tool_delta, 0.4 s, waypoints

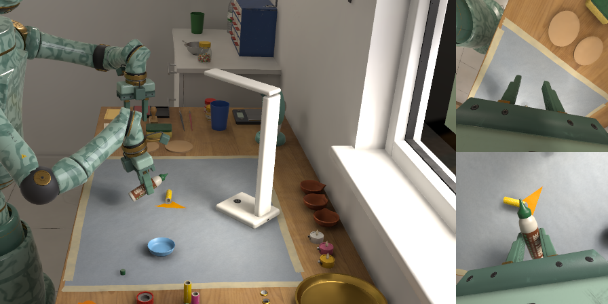R -191 810 1506, 22 97 12, 49 -1 -87, 29. L -259 712 1782, 0 100 0, 89 0 46, 44. Camera 880, 2 42 91, 100 -5 0

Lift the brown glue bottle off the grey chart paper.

R523443489496558510494 L461491489500500526500
